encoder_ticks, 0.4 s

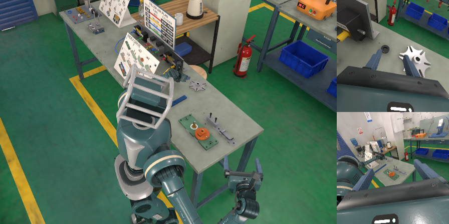R joints 16 61 48 110 -46 89 -21, 315 -352 495, 44 89 -13, 89 -45 -1, 110. L joints 10 55 -3 76 -153 41 34, 537 636 66, 69 42 -58, 51 -86 0, 59. Torso joints 449. Base. Camera -195 -826 1467, 26 62 -74, 93 -37 1
2235,2748,2591,3300,1523,3055,1814,110,2157,2673,2019,2917,311,2510,2434,59,449,0,0,2048

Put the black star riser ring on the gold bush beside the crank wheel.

2235,2748,2591,3300,1523,3055,1814,110,2226,2657,2002,2822,299,2487,2415,59,449,0,0,2048
